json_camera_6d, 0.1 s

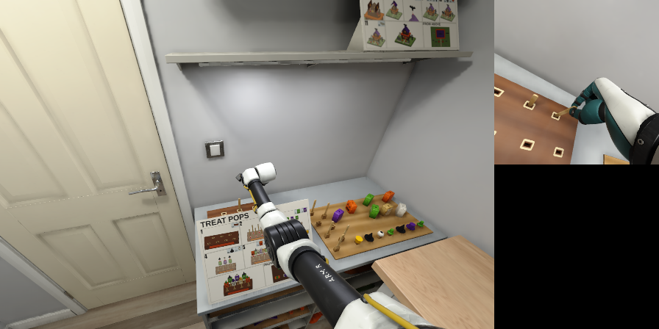R 43 140 910, 0 84 55, -15 -54 83, 0, tips 16 41 125, 17 54 126, 6 45 62, -10 43 56, -22 42 51. Base. Head -23 33. Camera 759, 0 -84 -55
{"arm": {"position": [0.043, 0.140, 0.910], "rotation": [-0.989, 0.083, -0.123, -0.149, -0.543, 0.826], "gripper": 0.000, "thumb": [0.016, 0.041, 0.125], "index": [0.017, 0.054, 0.126], "middle": [0.006, 0.045, 0.062], "ring": [-0.010, 0.043, 0.056], "little": [-0.022, 0.042, 0.051]}, "base": [0.000, 0.000, 0.000], "head": [-0.409, 0.574]}

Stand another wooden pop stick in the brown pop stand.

{"arm": {"position": [0.043, 0.145, 0.913], "rotation": [-0.989, 0.083, -0.123, -0.149, -0.544, 0.826], "gripper": 0.000, "thumb": [0.018, 0.049, 0.122], "index": [0.018, 0.046, 0.123], "middle": [0.006, 0.045, 0.062], "ring": [-0.010, 0.043, 0.056], "little": [-0.021, 0.042, 0.051]}, "base": [0.000, 0.000, 0.000], "head": [-0.409, 0.575]}
